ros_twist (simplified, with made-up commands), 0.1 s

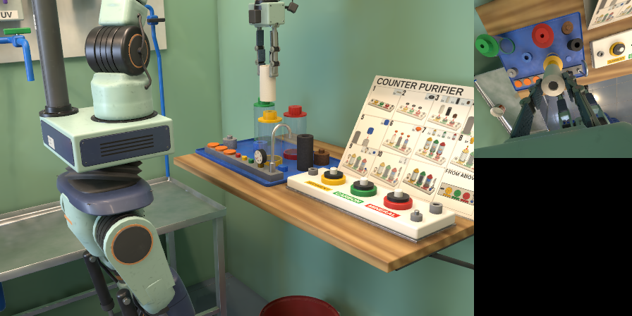R 507 93 291, 0 -1 -100, 0 -100 1, 45. Base. Camera -385 -1095 479, 52 80 -29, 83 -56 -3

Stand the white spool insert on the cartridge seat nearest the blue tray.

twist: {linear: {x: -0.015, y: -0.236, z: -0.002}, angular: {x: 0.11, y: 0.04, z: 0.01}}
gripper: {position: 0.036}
cmd_vel: {linear: {x: 0.000, y: 0.000}, angular: {z: 0.00}}
